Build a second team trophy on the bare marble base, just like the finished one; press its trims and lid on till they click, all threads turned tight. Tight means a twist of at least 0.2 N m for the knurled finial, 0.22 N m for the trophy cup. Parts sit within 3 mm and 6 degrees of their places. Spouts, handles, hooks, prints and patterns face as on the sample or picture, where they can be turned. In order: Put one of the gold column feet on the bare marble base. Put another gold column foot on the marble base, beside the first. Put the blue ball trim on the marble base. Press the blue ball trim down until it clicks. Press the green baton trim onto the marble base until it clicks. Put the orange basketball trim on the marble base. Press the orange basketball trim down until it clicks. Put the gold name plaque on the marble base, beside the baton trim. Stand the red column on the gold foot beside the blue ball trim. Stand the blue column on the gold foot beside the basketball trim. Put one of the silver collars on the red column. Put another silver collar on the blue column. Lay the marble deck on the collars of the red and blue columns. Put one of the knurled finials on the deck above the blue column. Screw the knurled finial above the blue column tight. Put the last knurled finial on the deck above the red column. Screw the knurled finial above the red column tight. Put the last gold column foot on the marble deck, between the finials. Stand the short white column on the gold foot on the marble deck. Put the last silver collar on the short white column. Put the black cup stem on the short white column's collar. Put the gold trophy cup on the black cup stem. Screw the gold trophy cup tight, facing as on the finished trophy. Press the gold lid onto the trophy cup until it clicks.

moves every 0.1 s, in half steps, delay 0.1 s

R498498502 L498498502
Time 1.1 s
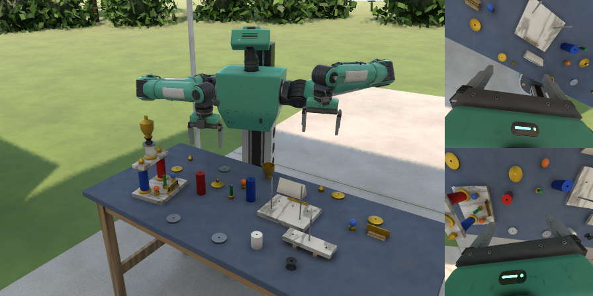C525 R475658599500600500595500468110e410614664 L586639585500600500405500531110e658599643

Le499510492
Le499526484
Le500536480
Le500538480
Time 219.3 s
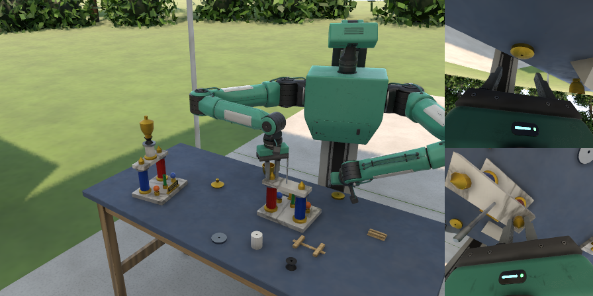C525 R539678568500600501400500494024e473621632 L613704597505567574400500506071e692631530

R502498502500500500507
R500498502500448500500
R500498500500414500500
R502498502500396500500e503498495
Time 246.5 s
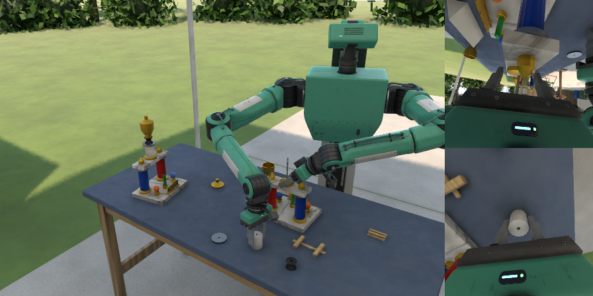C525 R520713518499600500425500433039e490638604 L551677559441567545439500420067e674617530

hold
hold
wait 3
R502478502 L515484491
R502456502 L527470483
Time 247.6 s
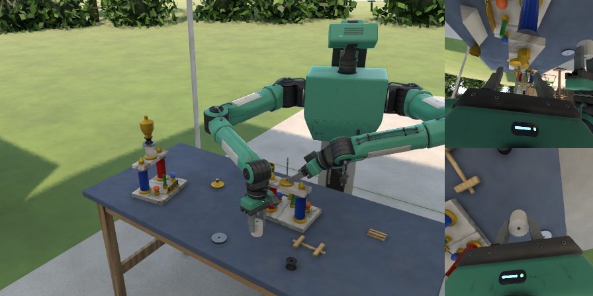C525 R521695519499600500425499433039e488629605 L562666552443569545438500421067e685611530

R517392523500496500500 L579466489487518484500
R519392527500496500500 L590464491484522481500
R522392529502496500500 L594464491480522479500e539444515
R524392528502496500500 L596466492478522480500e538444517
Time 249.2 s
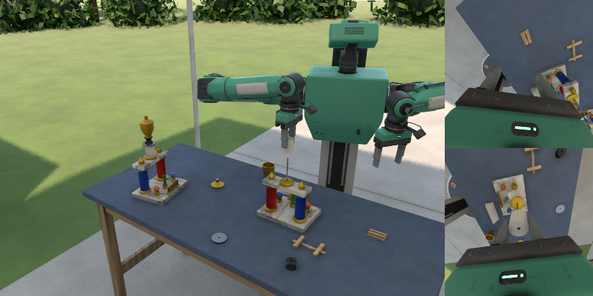C525 R551643558499600499439499421039e482605617 L637652541499600502404499473077e729585548

R500522502 L518498499
hold
R500498502500498500500
hold
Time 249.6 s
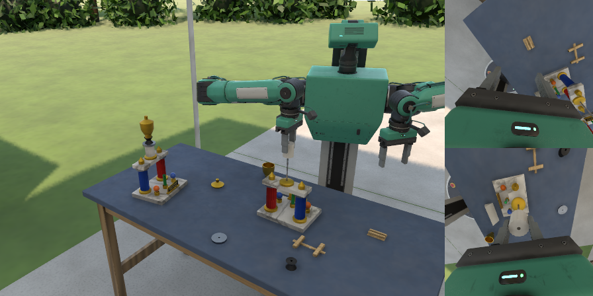C525 R551646558500600500440500420039e482606617 L639652541500600499403500475077e731585549

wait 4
L498500502
hold
hold
hold
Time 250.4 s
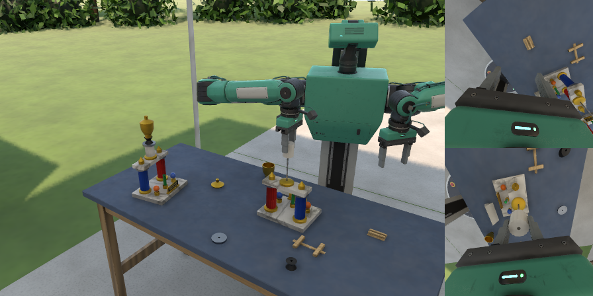C525 R551646558500600500440500420039e482606617 L639652541500600500403500475077e731585549

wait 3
R500500502
R501504504
R501508504
R500508502
R500508502
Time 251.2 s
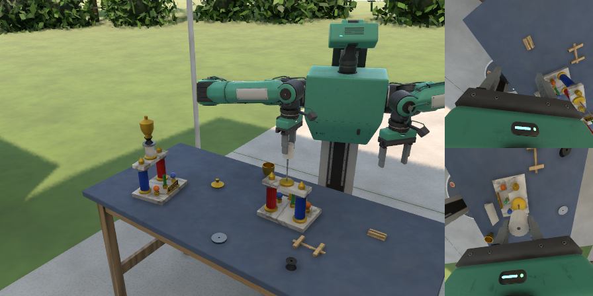C525 R551647558500600500440500420039e482607617 L639652541500600500403500475077e731585549

R500508502
R500506502
hold
hold
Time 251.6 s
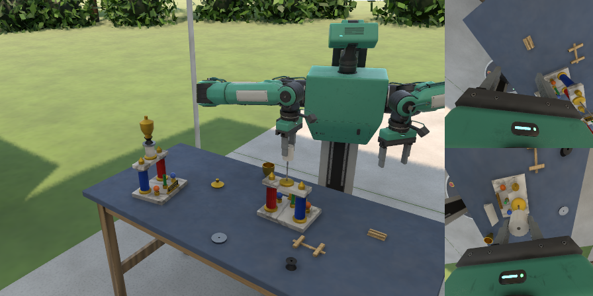C525 R551649558500600500440500420039e481608617 L639652541500600500403500475077e731585549

hold
R500518502
R500540502
R500558502 L500498502
R500568502
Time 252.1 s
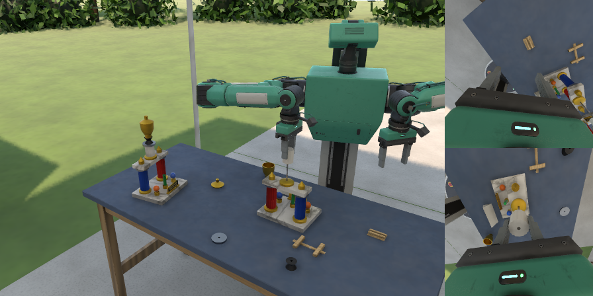C525 R551657558499600500440500420039e481612617 L639652541500600500403500475077e731585549

R500568502
R500560502
R500544502
R501524504
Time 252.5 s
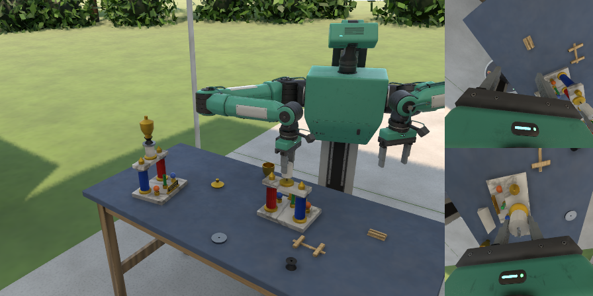C525 R551670559500600500440500420039e480618617 L639652541500600500403500475077e731585549

R500510502
R500502502500500500515e500494500
Re500492500
hold
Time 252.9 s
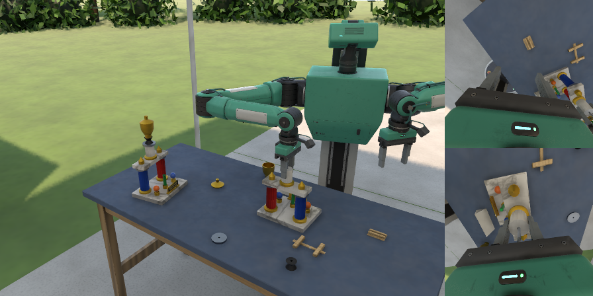C525 R551671559500600500440500420054e480618617 L639652541500600500403500475077e731585549

hold
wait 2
R500478502
R502456502
R502436502
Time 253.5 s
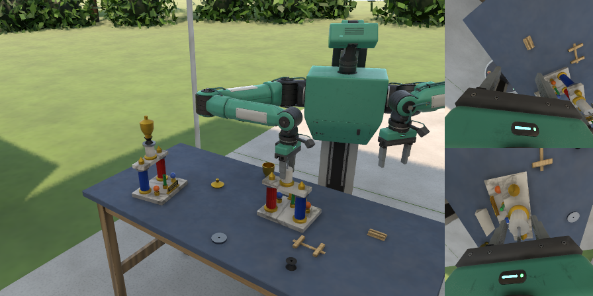C525 R551668559500600500440500420054e480616617 L639652541501600500403500475077e731585549

R500424502
R498420502
R496424499
R482446491500502500500
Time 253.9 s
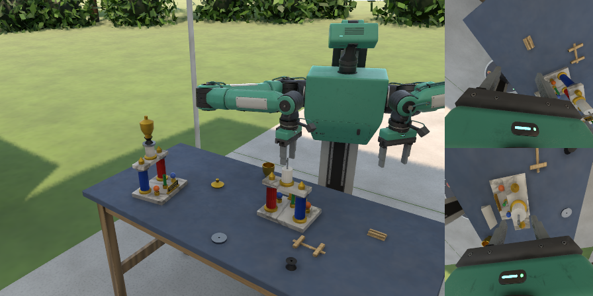C525 R551653558500600500440500420054e481609617 L639652541500600500403500475077e731585549

R462468483500504500520
R438492473500506500500
R420508464500508500500
R409520460500508500500e486510523
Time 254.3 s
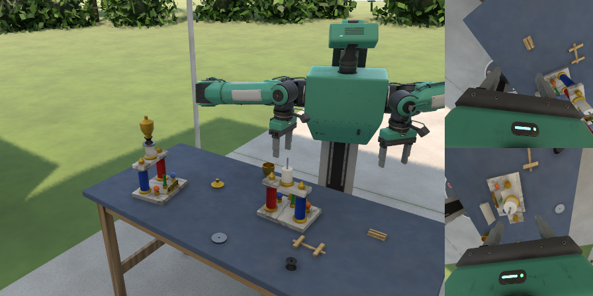C525 R541648553500600500437500422074e479610621 L639652541500600500403500475077e731585549

R409526458500508500500e487516519
R413536459500508500500e490524512
R418552462500508500500e493524507
R427566467498506502500
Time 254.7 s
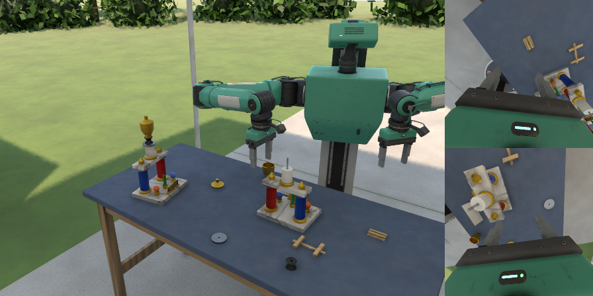C525 R521655544501600501432501426074e476613624 L639652541500600499403500475077e731585549

R435574469498506502500
R442582472498506500500
R447584475498506500500
R449586477
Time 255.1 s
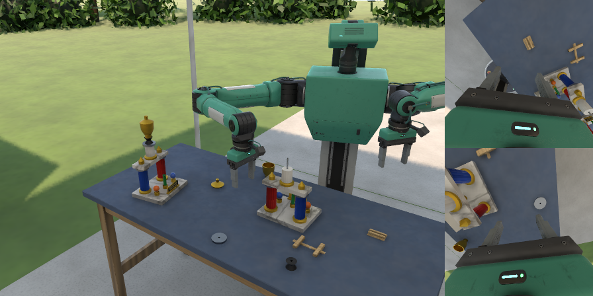C525 R507672538500600501429501430074e476621625 L639652541500600499403500475077e731585549

R449586477500504502500
R449588477500504500500
R451586477498504500500
R453580476498504500500
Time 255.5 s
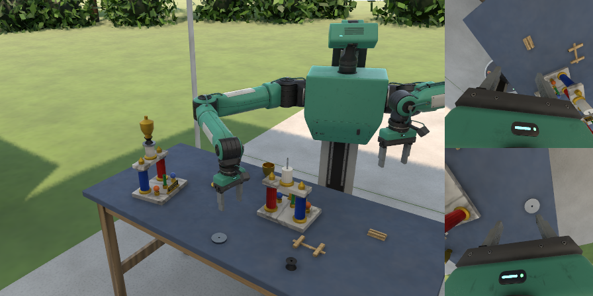C525 R496691533500600501427501432074e477629622 L639652541500600500403500475077e731585549

R458574479498504500500
R473556487498504502500
R489538496
R498518500
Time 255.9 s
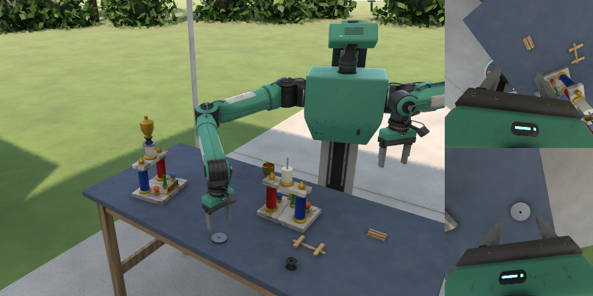C525 R488706529500600501425500434074e479635620 L639652541501600500403500475077e731585549

hold
hold
hold
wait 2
R502514502
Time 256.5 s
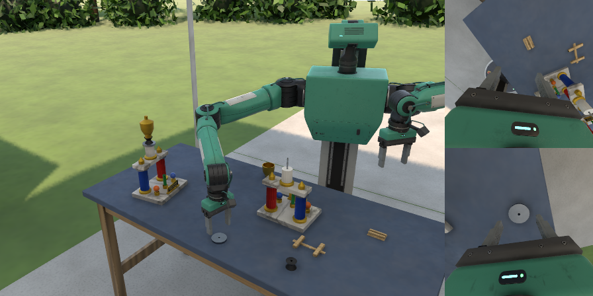C525 R488707529499600500425500434074e479635620 L639652541501600500403500475077e731585549

R502530502e508510486
R502542502
R502542500
R500534502
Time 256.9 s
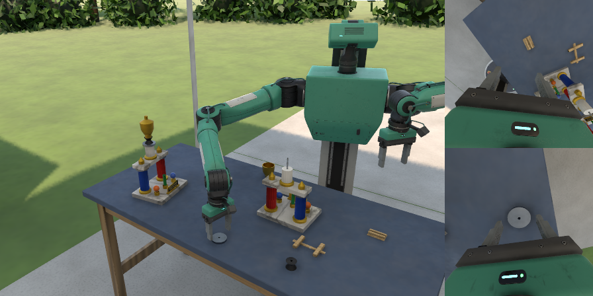C525 R488716529499600500425500434074e480638618 L639652541501600500403500475077e731585549

R500518502
R500508502
hold
hold
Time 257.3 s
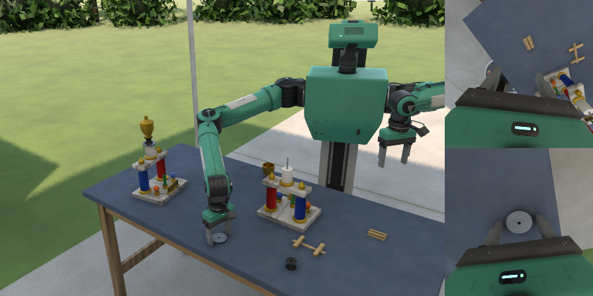C525 R488719529499600500425500434074e480639618 L639652541501600500403500475077e731585549

R502496502500500500460
R502496502500500500460
R500496502500500500460
R500498502500500500460
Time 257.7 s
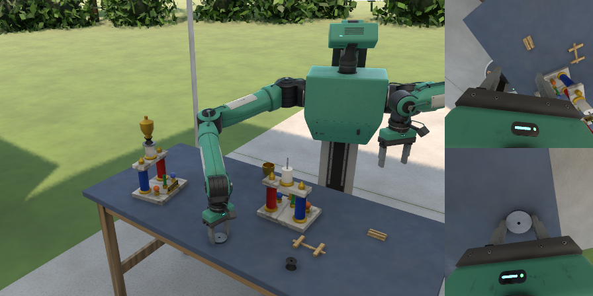C525 R488719529499600500425500434055e480639618 L639652541501600500403500475077e731585549

R500498502500500500490
R502498502500500500490
R502498502500500500490
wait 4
R500478502
R502456502
R505432503
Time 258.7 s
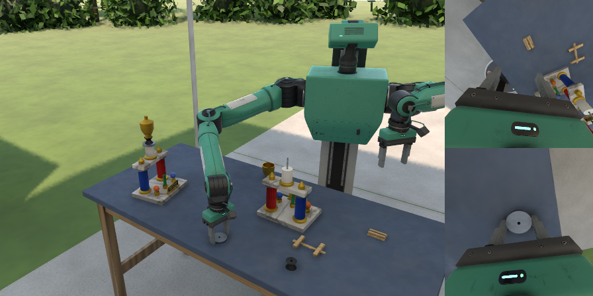C525 R488716529499600500425500434054e480637619 L639652541501600500403500475077e731585549

R509420506
R520406510500498500500
R531400515
R542400521500496500500
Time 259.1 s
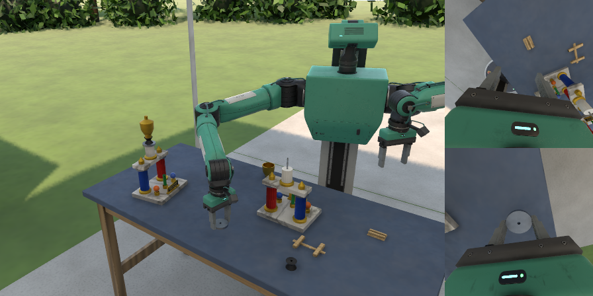C525 R491698530499600500426500433054e477630622 L639652541501600500403500475077e731585549

R551404525500494498500
R554408529502496498500e497460507 Le498500498
R556408528502496500500
R556408526500494500500
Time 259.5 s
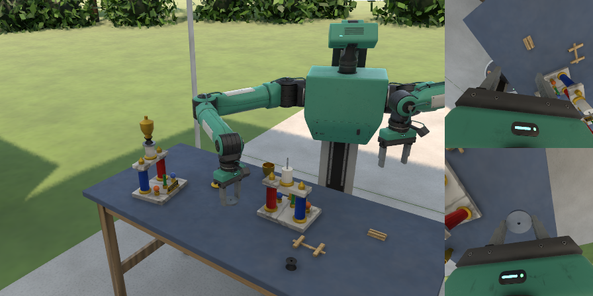C525 R503675536500600500428500431054e476621624 L639652541501600500403500475077e731585549

R558408528500494500500
R561412531502496500500
R565418533502494500500
R574428535500494500500
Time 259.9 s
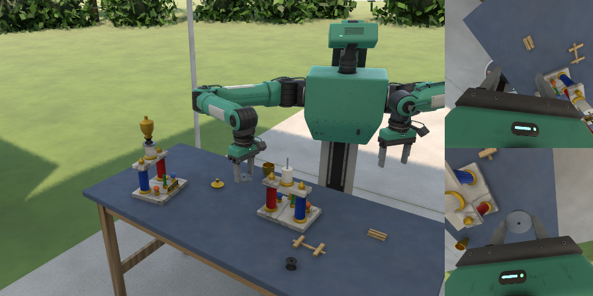C525 R516657542500600500431500428054e476614624 L639652541501600500403500475077e731585549

R583438540500492500500
R590454544500492500500e513470483
R594466546500492498500
R594478548502492498500
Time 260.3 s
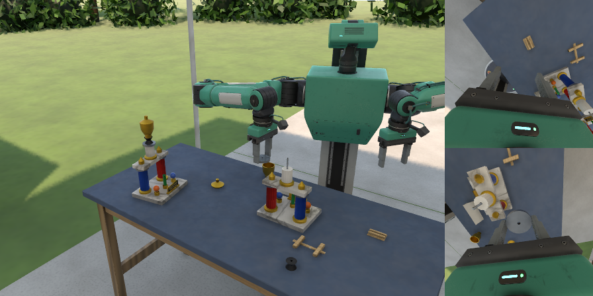C525 R532647549499600500435499424054e478608622 L639652541501600500403500475077e731585549

R590488544502492500500
R571502534502494500500
R549516525500496498500
R525530514500498498500
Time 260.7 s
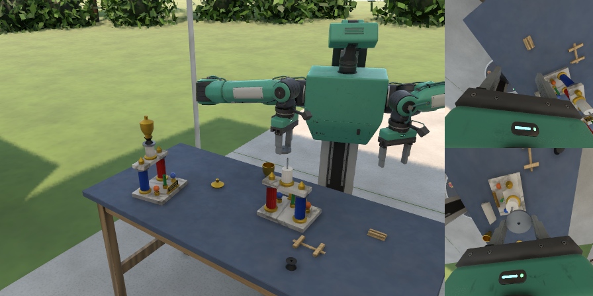C525 R549646557499600500439500421054e481607617 L639652541500600500403500475077e730585549

R509532506
R502520502
R500506502
hold
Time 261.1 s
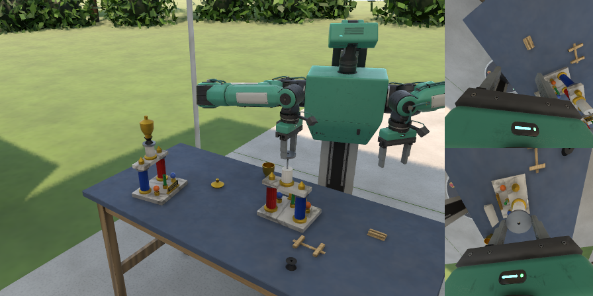C525 R552651558500600500439500421054e481609617 L639652541501600500403500475077e731585549

hold
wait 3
R500500502
R500504502
R501508504
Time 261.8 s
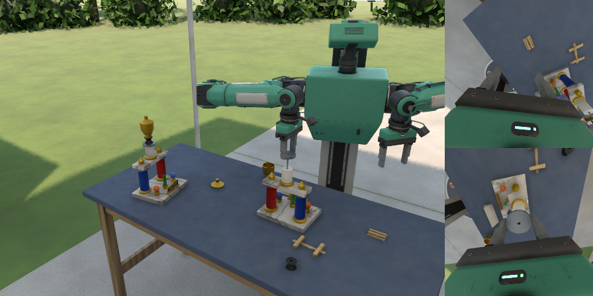C525 R551651558500600500439500421054e481609617 L639652541500600500403500475077e731585549

R500508502
R498508502
R500508502
R500504502
